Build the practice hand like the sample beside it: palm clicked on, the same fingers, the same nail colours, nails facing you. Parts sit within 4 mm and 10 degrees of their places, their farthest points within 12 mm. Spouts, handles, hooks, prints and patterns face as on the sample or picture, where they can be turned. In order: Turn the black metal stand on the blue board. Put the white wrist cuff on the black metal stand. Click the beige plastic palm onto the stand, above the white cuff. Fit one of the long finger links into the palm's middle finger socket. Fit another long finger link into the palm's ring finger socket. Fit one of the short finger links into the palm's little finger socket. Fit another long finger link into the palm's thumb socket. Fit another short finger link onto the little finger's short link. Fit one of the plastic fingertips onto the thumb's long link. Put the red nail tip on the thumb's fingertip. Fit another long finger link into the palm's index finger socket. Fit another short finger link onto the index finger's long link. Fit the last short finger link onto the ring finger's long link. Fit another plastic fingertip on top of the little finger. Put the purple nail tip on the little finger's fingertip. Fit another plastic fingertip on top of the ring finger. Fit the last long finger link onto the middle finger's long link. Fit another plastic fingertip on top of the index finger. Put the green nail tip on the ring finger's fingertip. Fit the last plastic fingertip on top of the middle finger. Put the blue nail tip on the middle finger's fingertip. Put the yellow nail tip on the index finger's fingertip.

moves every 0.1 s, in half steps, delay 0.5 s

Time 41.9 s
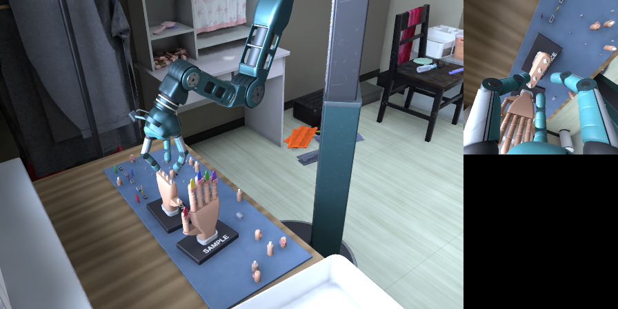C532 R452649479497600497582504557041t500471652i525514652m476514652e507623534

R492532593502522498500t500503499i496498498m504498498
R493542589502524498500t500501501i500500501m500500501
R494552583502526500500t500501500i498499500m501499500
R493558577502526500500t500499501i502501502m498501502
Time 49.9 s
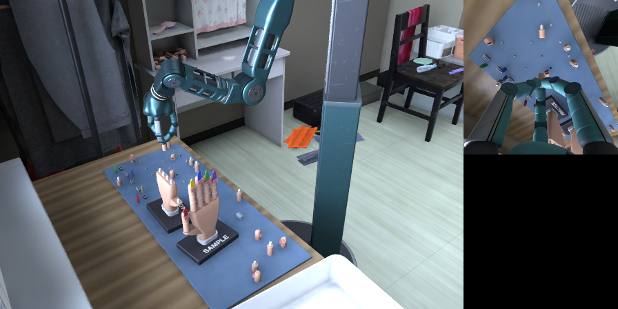C532 R441659530499600501586501448003t500492652i509505652m490505652e509629550

R520482394498476498500
R519490402498478498500
R516496415500480500500
R511504435498486500500
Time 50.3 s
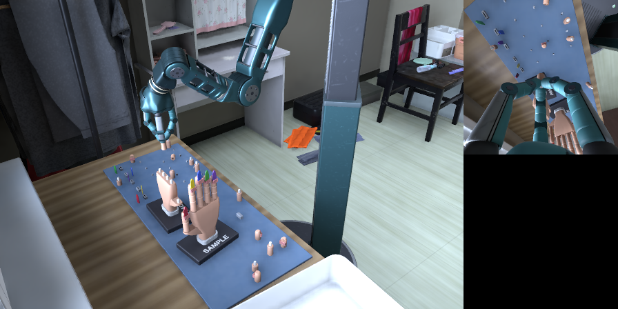C532 R445647509500600500594500465003t500492652i509505652m490505652e504624539

R509512455498492500500
R506514476
R501512494
R498508500
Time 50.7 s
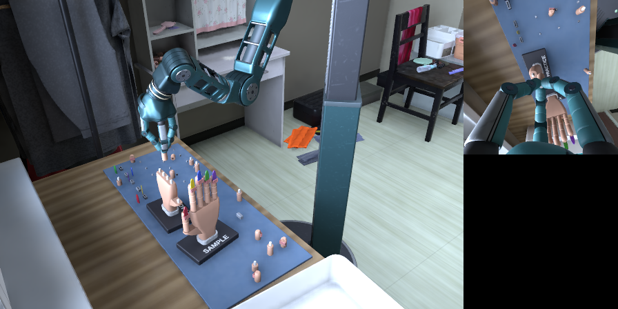C532 R449642487500600500599500483003t500492652i509505652m490505652e503618527

hold
hold
R500500502500498500500i489495494
Ri489495494
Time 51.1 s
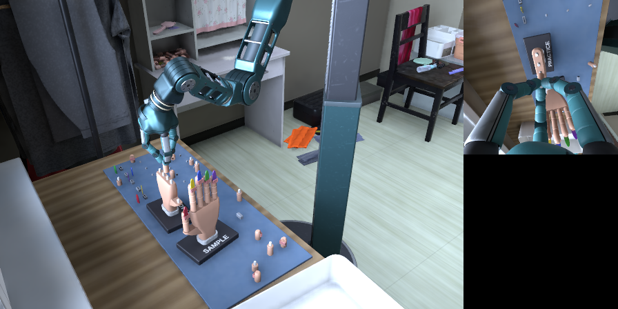C532 R451644476500600501600500490003t500492652i509505652m490505652e504615522

Ri489495494
Ri489495494
Ri489496494
Ri489496494
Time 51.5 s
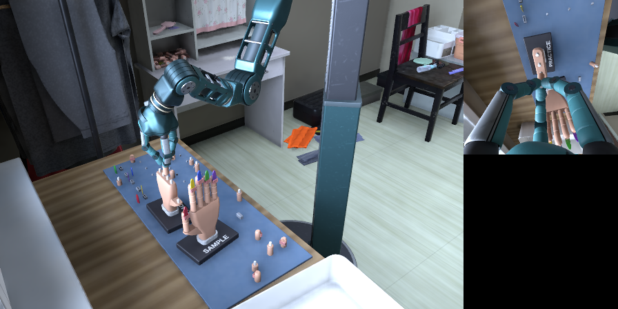C532 R451645476500600500600500490003t500492652i509505652m490505652e504616522

R502504498i489496494
R504508497500502500500i489496494
R504512499i489496494
R502512500i489496494m512494493
R500514500i489496494m512494493
R500518500i489496494m512494493
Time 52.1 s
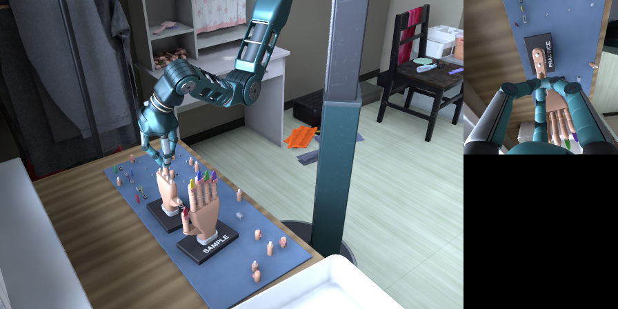C532 R451645476500600500600500491003t500492652i509505652m491505652e504616523

Ri489496494m511494494
Ri489496494
R498514500i489496494
Ri489496494
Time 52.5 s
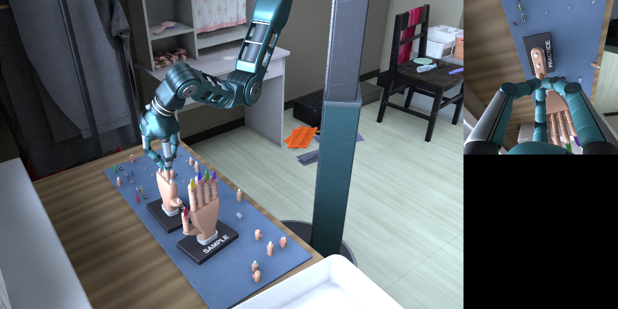C532 R452647476500600500600500490003t500492652i509505652m491505652e505616523

R500516500i489496494
R500526502i489496494
R498536502i489496494
R498542502
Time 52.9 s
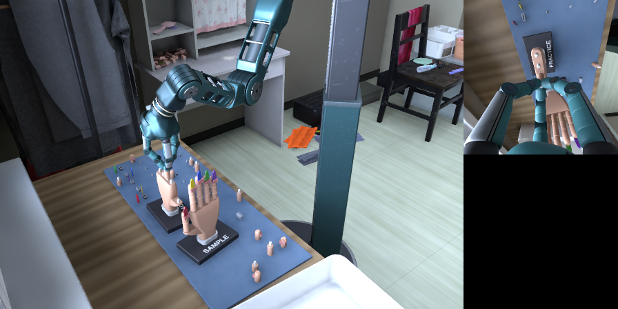C532 R452648476499600499600501490003t500492652i509505652m491505652e505617523

R498544502
R498542502
hold
hold
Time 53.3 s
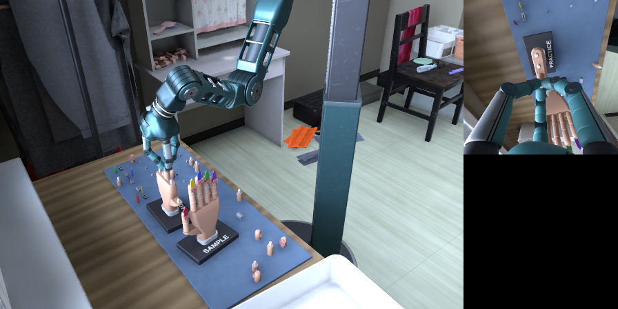C532 R452649476499600499600501490003t500492652i509505651m491505652e505617523

R498518502t500504498i495497498m506497498
R498502502t500501500i499500500m501500500
R498498500t500499500i501501500m499500500
R500494502t500498500i502501500m498501500
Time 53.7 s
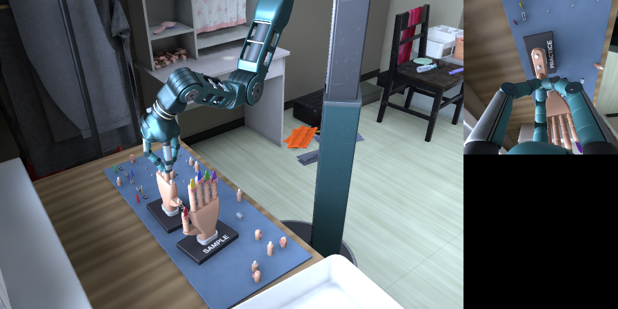C532 R451650476498600498600501490003t500492652i509505651m490506652e505617524

R502476502t500497500m498501500
R501458506t500497500i502501500m498501500
R495454527500504500500t500493500i505503500m496503500
R489462555500510500500t500493500i504502501
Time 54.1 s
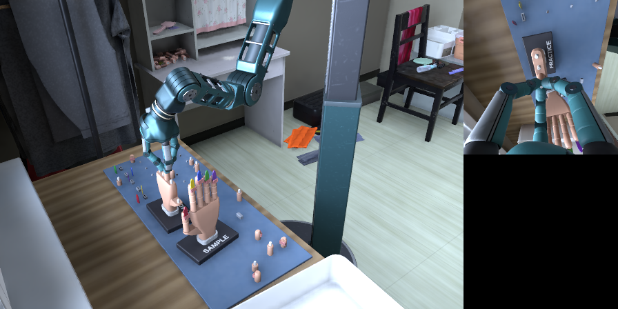C532 R451650476500600500600500490004t500492652i510506652m490506652e505617524

R484478585500518498500i503502501
R482494605500524498500
R484504613502528500500
R483508611502528500500
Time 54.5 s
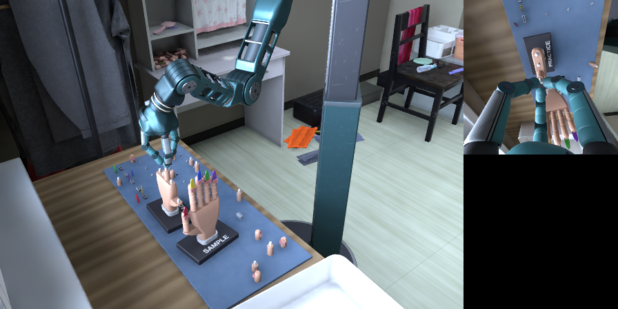C532 R451644477500600500600500490010t500488652i512507651m488507652e504616523

R483514609502528500500
R481522608502528500500
R480530606502528500500
R482536605500528500500
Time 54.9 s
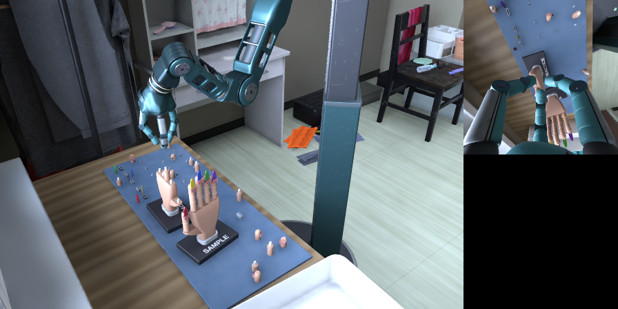C532 R448640496500600499597500476019t500482652i515509652m484509652e502619530

R484542603500528502500
R483546601502528502500
R485552597502528500500
R484556595502528500500
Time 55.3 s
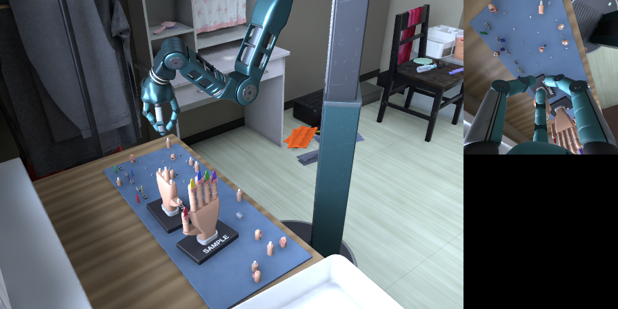C532 R444644523500600500588499453020t500482652i515509652m484509652e504625544

R484560593502528502500
R485560591500528502500
R488556584500524500500
R489550569502520500500
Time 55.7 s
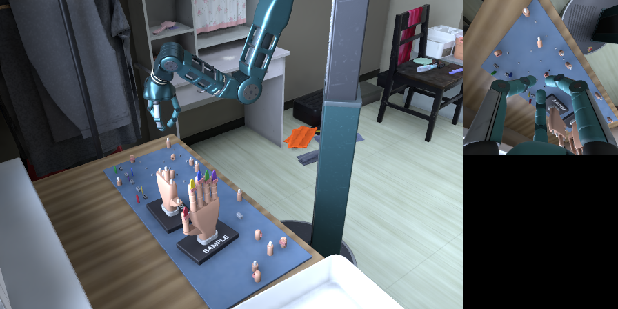C532 R441653542500600500578500438020t500482652i515509652m484509652e507628552

R490542551502514502500
R493536534500508502500
R497526517500504502500
R501516504
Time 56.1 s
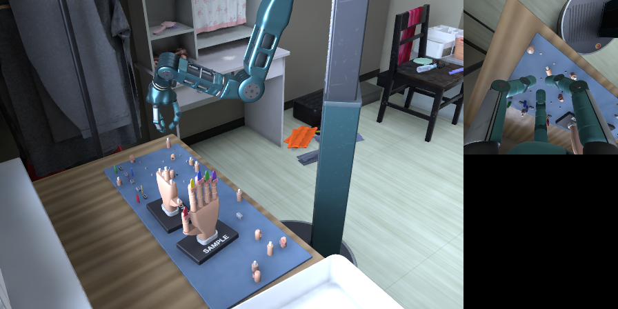C532 R438667564501600499562499422020t500482652i515509652m484509652e510630561

R502508500
R500502500
hold
hold
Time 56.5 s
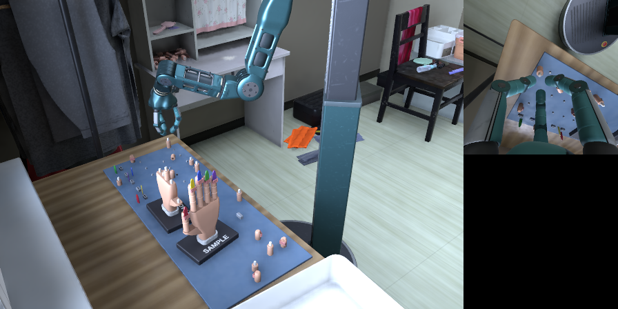C532 R436675572500600499556499417020t500482652i515509652m484509652e510630563

hold
R500510500500502498500
R500522500
R498526500
R500524500
R500518500
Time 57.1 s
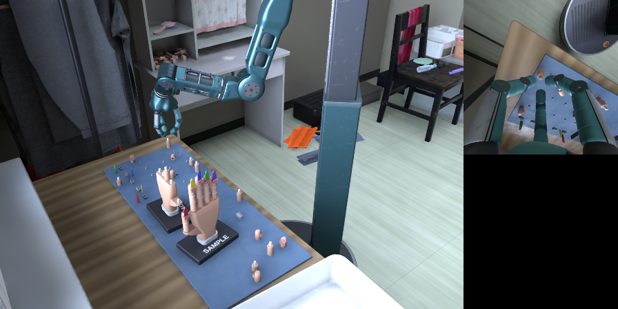C532 R436676573500600500556500417020t500482652i515509652m484509652e511631563

R500512500
hold
hold
hold
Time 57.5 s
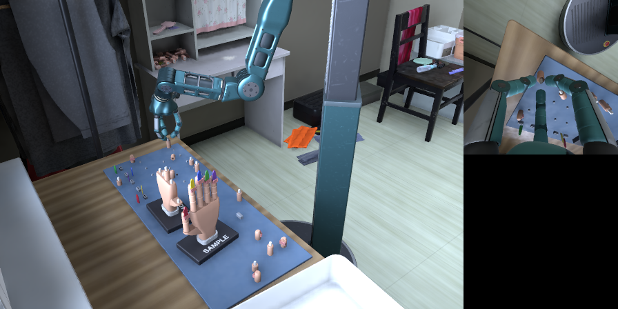C532 R436680573501600500555499417020t500482652i515509652m484509652e511631563

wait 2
Rt500505500i496498500m504498500
hold
Rt500505500i496498500
Rt500505500i496498500m504498500
Rt500505500i496498500m504498500
Rt500505500i496497500m504498500
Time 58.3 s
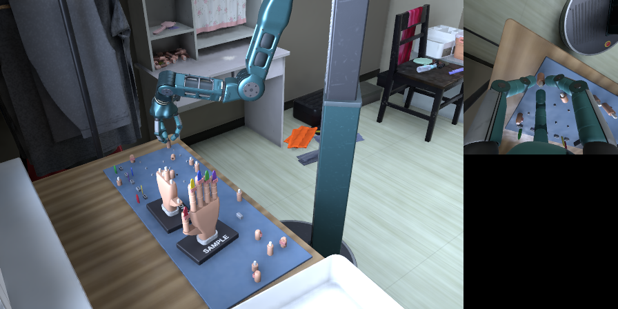C532 R436682573500600500555500417020t500482652i515509652m484509652e511631564

Rt500501500i499500500m504498500
Rt500502498i496498497m503498498
Rt500506497i492495495m507496496
Rt500508496i490494494m509495494
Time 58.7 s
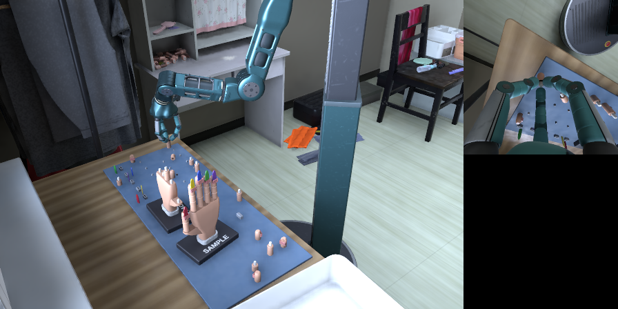C532 R436682573500600500555500417009t500488652i511506652m488507652e511631564

Rt500506497i492496496m507496496
hold
hold
R500480500
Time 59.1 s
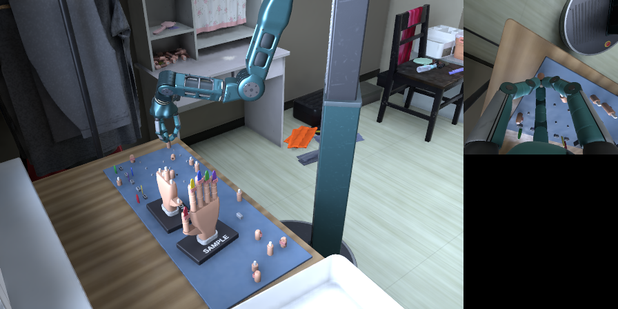C532 R436682573500600500555500417005t500490653i510506653m491505653e511631564

R501458496
R504442477500498500500
R508438456500496500500
R509436433500492500500
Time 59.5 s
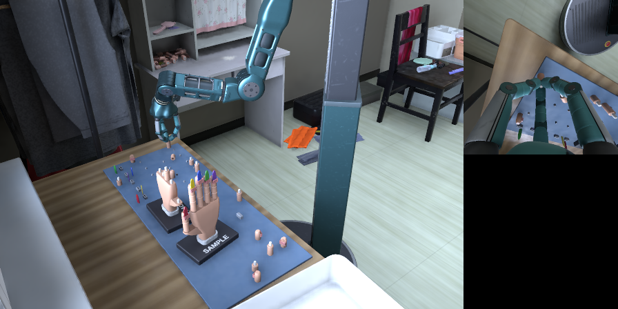C532 R436682573500600500555500417003t500491652i509505652m491505652e511631564

R510438418500490500500t500507497i491495495m508495495
R511440412500488500500t500507496i490494494m509495494
R513442412500488498500t500508496m510494494
R513444410500488498500
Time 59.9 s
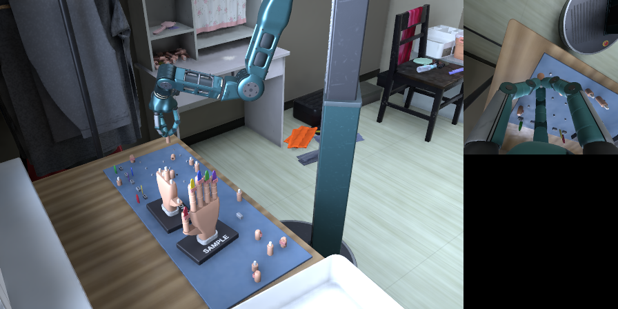C532 R436675571500600500556500417003t500491652i509505652m491505652e510630563

R512448408500488500500i490494494
R514454405497488505500
R515458403494488509500t500506497i491495495m508495495
R515464401494488511500t500507496i490494494m510495494
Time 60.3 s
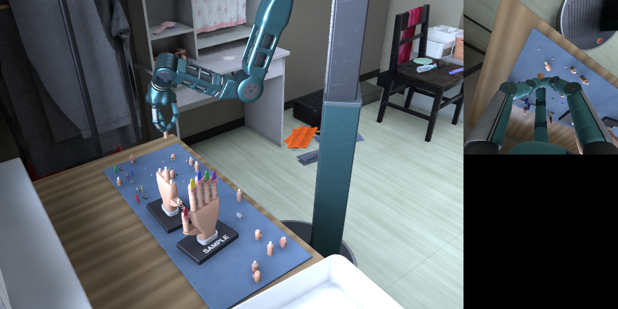C532 R438661554499600500561501421003t500491652i509505652m491505652e508629557

R515470399494488511500
R515478399495488505500
R514484397496488501500
R514490395496488499500
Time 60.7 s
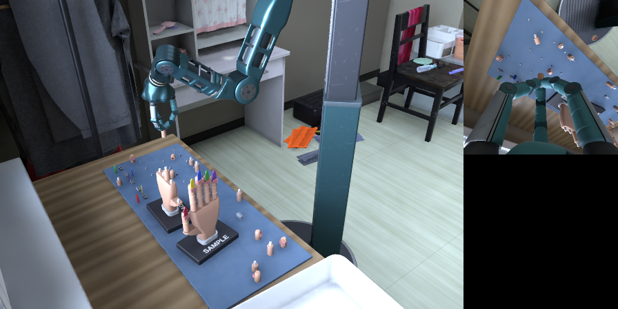C532 R441650534498600500568501427003t500492652i509505652m491505652e504626548

R514494395498488498500
R514496405503490493500
R511500420506492491500
R507506442506494491500
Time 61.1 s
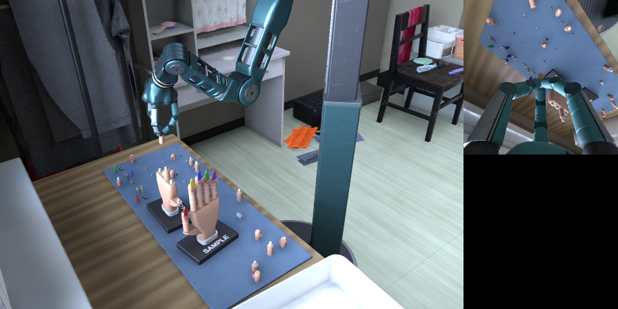C532 R444643512491600496574504433003t500491652i509505652m491505652e504624539

R504512460507496493500
R502514479503498495500
R501512494
R500506500500500500500
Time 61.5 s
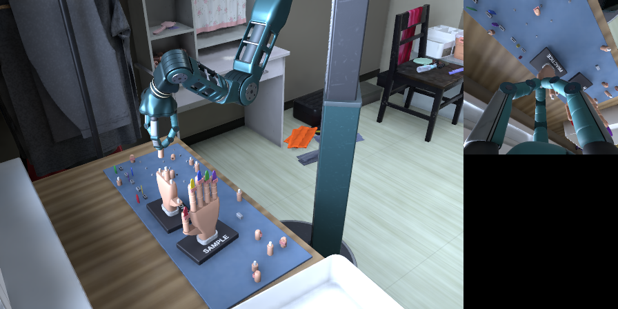C532 R447642490494600495580502440003t500491652i509505652m491505652e502617526

hold
hold
hold
hold
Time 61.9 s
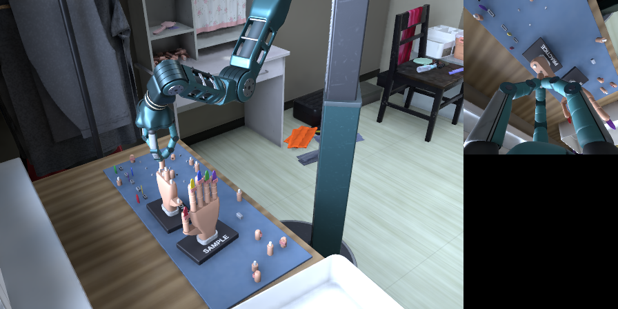C532 R448644481500600500582500442003t500491652i509505652m491505652e500611519

R500506500
R502510500500500498500
R502512500
R500512500
R500516500
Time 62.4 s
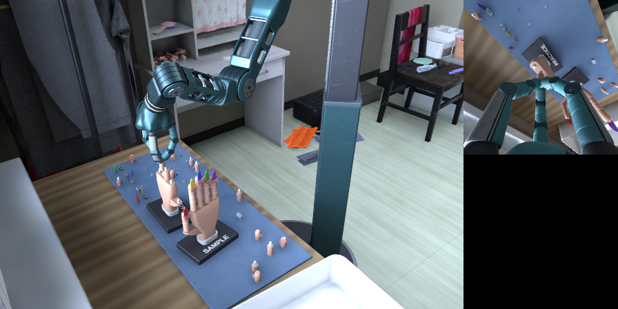C532 R448645480500600500582500442003t500491652i509505652m491505652e500611519

R500518500
R500516502
hold
hold
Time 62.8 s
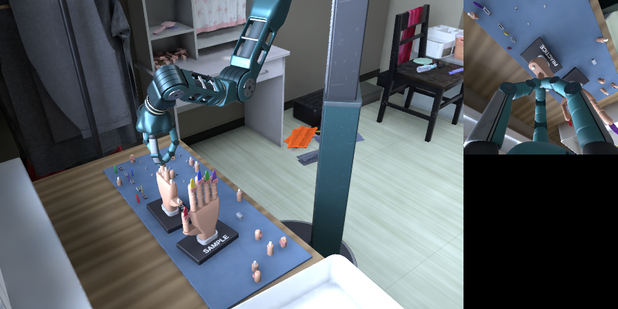C532 R449647480501600500582500442003t500491652i509505652m491505652e500612519

R498526502
R498536502
R497540505
R497544505
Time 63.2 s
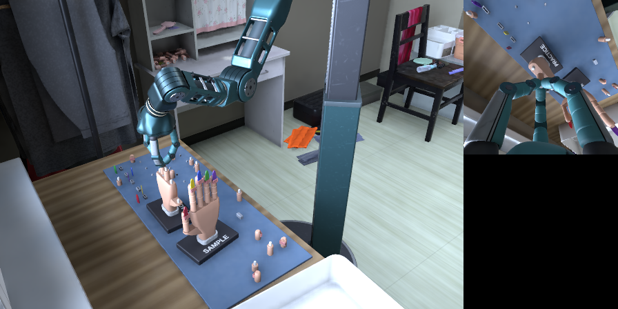C532 R449648480500600499582500442003t500492651i509505652m491505652e500612520

R496542503
hold
hold
R498518502t500506498i492495497m508496497
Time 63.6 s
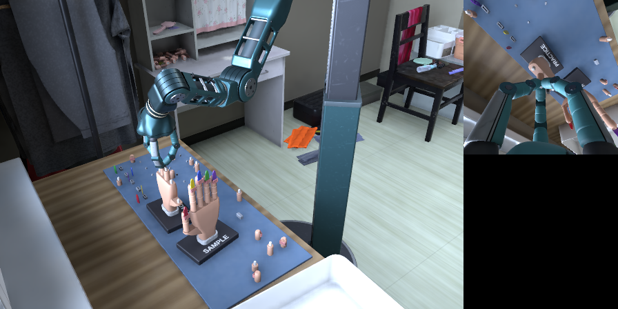C532 R449649480499600499582500442003t500492651i509505651m491505651e501612520

R498502502t500502499i497498499m503498499
R498498502t500499500i501500500m499500500
R498496502i501501499
R501480504t500498499i502501499m498501499
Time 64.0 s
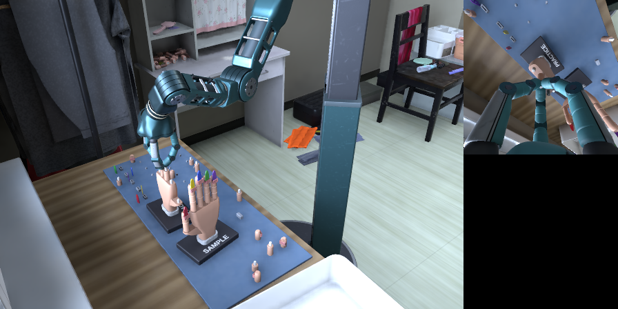C532 R448650480499600499582500442003t500492651i509505651m491505651e501612520

R501460506498500502500t500498499i502501499m498501499
R500454520491500504500t500493500i505503500m495503500
R496460542485500505500t500489501i508505501m492505501
R492480573478500502500t500490501
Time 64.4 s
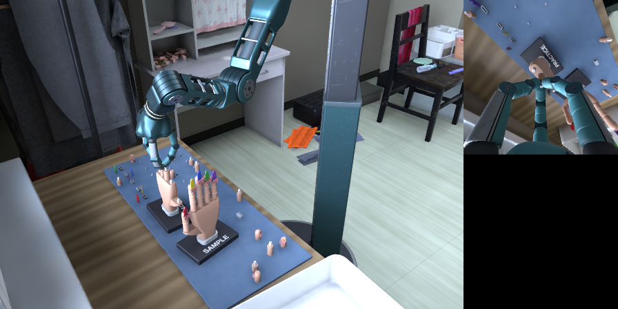C532 R448650480501600500582499442006t500490652i510506652m490506652e500613520

R491498598474500501500t500494501i505503501m495503501
R491514610471502500500
R491522608469502500500
R492532602469500500500
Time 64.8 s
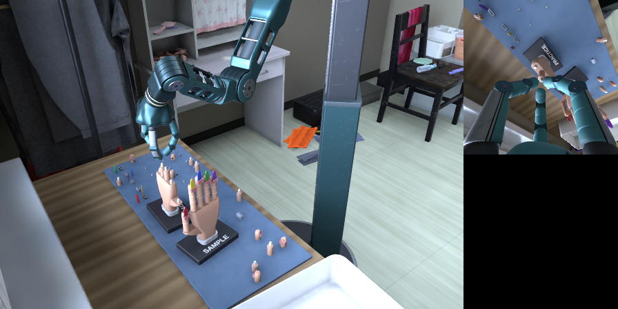C532 R448642483498600495582499442014t500485651i513508651m486508651e500613521

R493542597468500502500
R492552593468500504500
R494558591468500504500
R495564587466502505500
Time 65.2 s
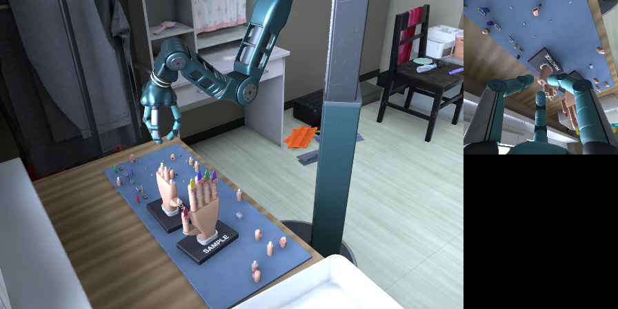C532 R446642504497597475581488443029t500477652i519511652m480511652e503623538

R494570583466502505500
R494574581468502502500
R493574577468502504500
R493568569472502503500
